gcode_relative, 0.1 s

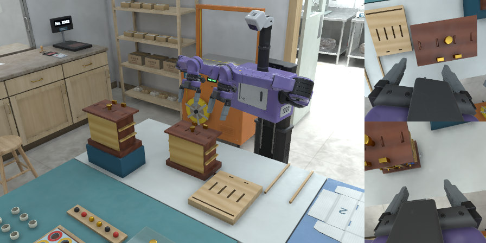R 414 -220 271, 35 7 -94, 19 -98 0, 94. L 471 45 303, 32 -6 -95, -17 -99 0, 94. Base. Camera 1580 1065 1009, -59 -68 -44, -74 67 -3

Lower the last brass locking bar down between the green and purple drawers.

T2 G91 G1 X-0.9 Y11.3 Z4.0 A0.5 B0.2 C-2.2 S94.0
